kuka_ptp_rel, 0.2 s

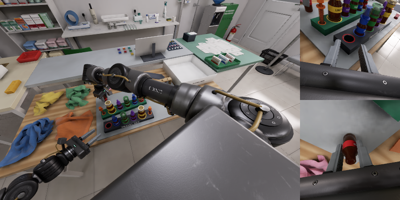R joints 85 -14 -134 22 -54 34 109, 708 -51 53, 15 9 -99, -56 83 0, 28. L joints 50 50 -94 114 4 -3 -128, 462 82 76, 37 -88 -31, -92 -38 0, 39. Torso joints 696. Base. Head -36 51. Camera 112 -44 637, 51 -37 -78, -59 -81 0

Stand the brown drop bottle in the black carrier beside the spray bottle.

R: PTP_REL {A1 4.73, A2 2.59, A3 6.36, A4 5.83, A5 -4.92, A6 -3.82, A7 -1.63}
R: GRIP(21.9)
